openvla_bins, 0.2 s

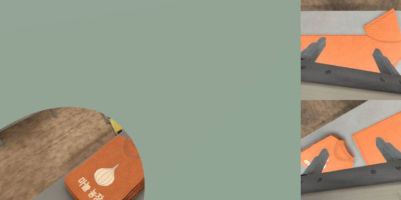R -106 -63 940, 8 83 56, 81 -38 45, 110. L 96 -179 1133, 8 83 55, 81 -38 45, 110. Base. Camera 750, -8 -83 -56

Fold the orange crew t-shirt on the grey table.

128 128 128 128 128 128 255 128 128 128 128 128 128 255 128 128 147
